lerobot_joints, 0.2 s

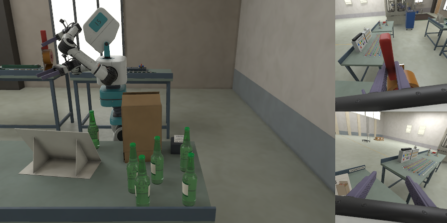R joints 81 9 -73 117 19 -78 68, 501 149 1206, 80 55 -24, 57 -82 0, 88. L joints 128 3 -74 88 63 -103 81, 510 -40 1399, 90 1 -43, 4 -100 6, 22. Torso joints 394. Base. Camera -117 1972 1592, -12 -93 -34, -99 13 1
{"right_j1.pos": 81.1, "right_j2.pos": 9.3, "right_j3.pos": -72.5, "right_j4.pos": 117.1, "right_j5.pos": 18.8, "right_j6.pos": -77.6, "right_j7.pos": 67.6, "right_grip.pos": 69, "left_j1.pos": 128.3, "left_j2.pos": 3.5, "left_j3.pos": -73.8, "left_j4.pos": 87.5, "left_j5.pos": 62.7, "left_j6.pos": -102.8, "left_j7.pos": 81.4, "left_grip.pos": 17, "t1.pos": 393.6, "forward.pos": 0.0, "left.pos": 0.0, "turn_left.pos": 0.0}

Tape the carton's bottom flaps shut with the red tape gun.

{"right_j1.pos": 81.2, "right_j2.pos": 9.2, "right_j3.pos": -72.6, "right_j4.pos": 117.2, "right_j5.pos": 18.8, "right_j6.pos": -77.7, "right_j7.pos": 67.6, "right_grip.pos": 69, "left_j1.pos": 128.4, "left_j2.pos": 3.6, "left_j3.pos": -73.6, "left_j4.pos": 87.7, "left_j5.pos": 62.6, "left_j6.pos": -102.8, "left_j7.pos": 81.5, "left_grip.pos": 0, "t1.pos": 393.8, "forward.pos": -0.9, "left.pos": 0.0, "turn_left.pos": 2.0}
